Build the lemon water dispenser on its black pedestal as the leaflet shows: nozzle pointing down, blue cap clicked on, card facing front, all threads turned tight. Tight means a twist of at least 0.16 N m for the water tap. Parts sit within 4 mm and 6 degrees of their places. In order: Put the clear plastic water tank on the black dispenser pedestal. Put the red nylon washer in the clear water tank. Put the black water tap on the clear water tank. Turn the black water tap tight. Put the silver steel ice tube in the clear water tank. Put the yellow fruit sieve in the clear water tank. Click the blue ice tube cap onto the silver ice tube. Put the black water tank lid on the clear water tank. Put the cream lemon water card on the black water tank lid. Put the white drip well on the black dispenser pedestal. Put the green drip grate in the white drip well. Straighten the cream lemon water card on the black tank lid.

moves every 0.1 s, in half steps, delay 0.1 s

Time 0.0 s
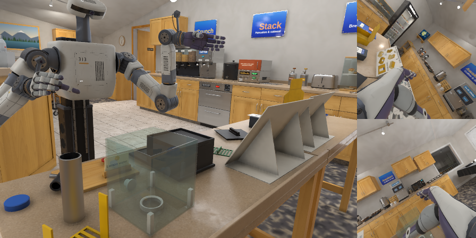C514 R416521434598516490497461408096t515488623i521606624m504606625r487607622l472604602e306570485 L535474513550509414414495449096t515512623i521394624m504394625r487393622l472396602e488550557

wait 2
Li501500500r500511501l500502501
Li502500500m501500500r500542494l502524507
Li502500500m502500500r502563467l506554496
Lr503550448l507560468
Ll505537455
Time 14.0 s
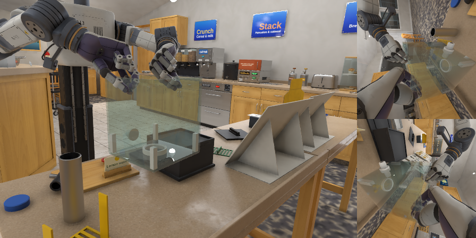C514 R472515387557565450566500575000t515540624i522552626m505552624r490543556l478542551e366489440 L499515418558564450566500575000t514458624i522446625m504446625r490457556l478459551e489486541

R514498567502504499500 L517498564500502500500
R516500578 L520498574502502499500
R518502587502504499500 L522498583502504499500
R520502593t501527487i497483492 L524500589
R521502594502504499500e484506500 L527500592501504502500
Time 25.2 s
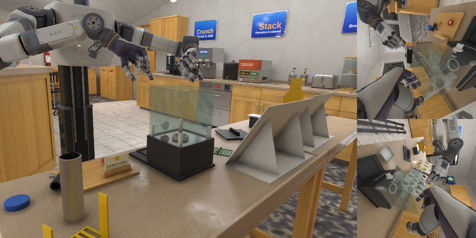C514 R465517457544577454572500569037t515512624i515584625m506544574r490540566l478539559e350500442 L518514485552565445573500569025t515473624i524433625m506433626r490460566l479461559e509484608

R439592511509500508500t500504500i500495500m501500500r500500499l501500500
R444594510508500509500t500498500i500501500m500500501r500500501
R449598511506500508500m500500501r500500501l500500501
R452600511505500506500
R455602511507500505500
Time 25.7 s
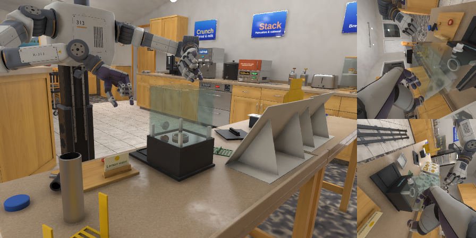C514 R450541460539583459573500569034t515514624i515581625m506544574r490540566l479539559e335507446 L518514485552565445573500569025t515473624i524433625m506433626r490460566l479461559e509484608

R456602510507500505500
R458600509505500506500
R458600512505500506500
R461594512504500505500
R465584511505500503500
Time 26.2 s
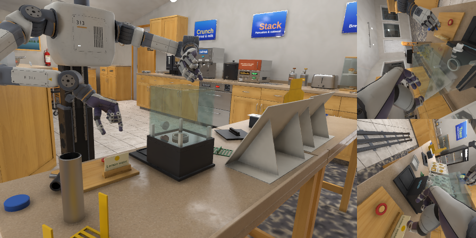C514 R439567463534586463573500569035t515513624i515581625m506544574r490540566l479539560e326512451 L518514485552565445573500569025t515473624i524433625m506433626r490460566l479461559e509484608

R472568507
R478550505503502503500
R487528503
hold
hold
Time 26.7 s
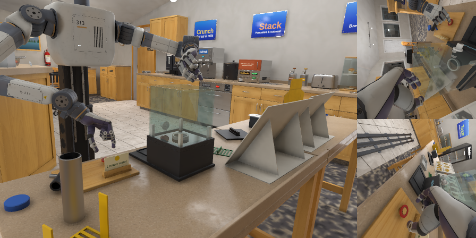C514 R433581465532588465573500568035t515513624i515581625m506544574r490540566l479539560e324515454 L518514485552565445573500569025t515473624i524433625m506433626r490460566l479461559e509484608

hold
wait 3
R504514499
R507528496
R508538494499498498500
R508538494
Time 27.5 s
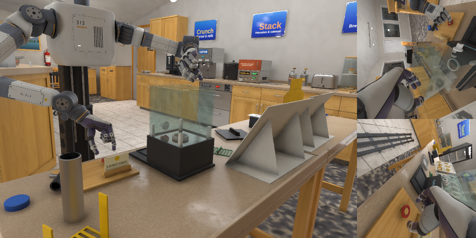C514 R434584464532588465573500568035t515513624i515581625m506544574r490540566l479539560e326516454 L518514485552565445573500569025t515473624i524433625m506433626r490460566l479461559e509484608

R506536495
R503526497
R502514499
R500506500
hold
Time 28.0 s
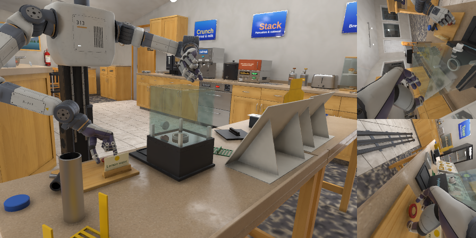C514 R435591463533588465572500569035t515513624i515581625m506544574r490540566l479539560e328518455 L518514485552565445573500569025t515473624i524433625m506433626r490460566l479461559e509484608

hold
hold
Rt500513500i500488500
hold
Rt500512500i500488500
Rt499500500i500498500
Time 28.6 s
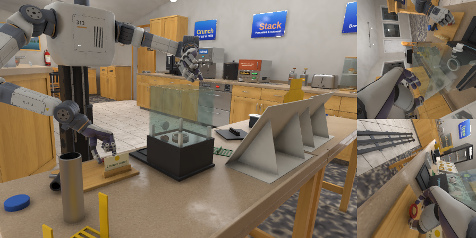C514 R435591463533588465572500569020t515522624i515572625m506544574r490540566l479539560e328518455 L518514485552565445573500569025t515473624i524433625m506433626r490460566l479461559e509484608

Rt500503499i500495499m500500499r500500499l500500499
Rt501509497i501490497m500500497r500500497l500500497
Rt502513497i502488497
Rm500500497r500500497l501500497
Rt501514497i501487497m500500497r500500497
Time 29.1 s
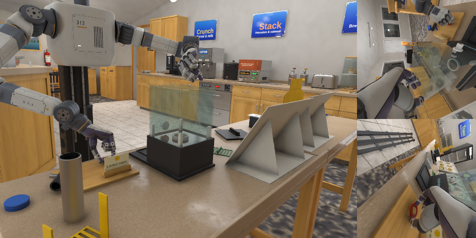C514 R435591463533588465572500569019t515523624i516570625m506544571r490540563l479539557e328518455 L518514485552565445573500569025t515473624i524433625m506433626r490460566l479461559e509484608

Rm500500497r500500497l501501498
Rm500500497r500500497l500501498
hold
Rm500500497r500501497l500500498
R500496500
